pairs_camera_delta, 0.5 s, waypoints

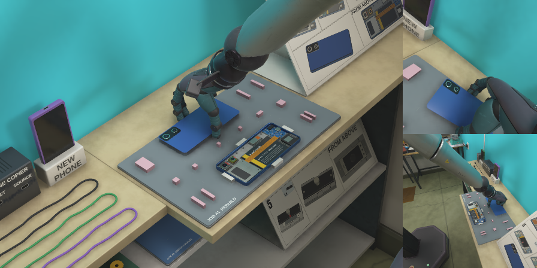R -5 -23 1289, 6 76 64, -72 -41 56, 73, tips 15 2 125, 24 89 125, 6 91 125, -10 40 60, -22 40 55. Camera 834, -6 -76 -64

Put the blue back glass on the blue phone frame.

position x=+0 y=-6 z=-6 rotation rx=+0.1 ry=+0.0 rz=+0.0 grip=-17 thumb thumb_x=+0 thumb_y=+6 thumb_z=+0 index index_x=+0 index_y=-4 index_z=+0 middle middle_x=+0 middle_y=-4 middle_z=+0 ring ring_x=+0 ring_y=+1 ring_z=-2 little little_x=+0 little_y=+0 little_z=-1
